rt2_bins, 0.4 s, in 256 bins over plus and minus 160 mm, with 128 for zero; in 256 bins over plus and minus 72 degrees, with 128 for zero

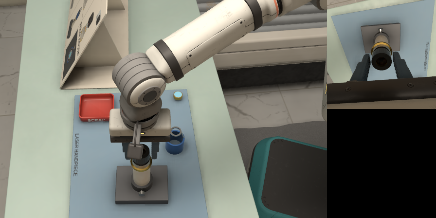R 555 509 161, 0 0 -100, 95 32 0, 43. Camera 403 920 880, 16 -59 -79, -96 -29 3

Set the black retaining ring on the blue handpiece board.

0 128 128 128 128 128 92 249
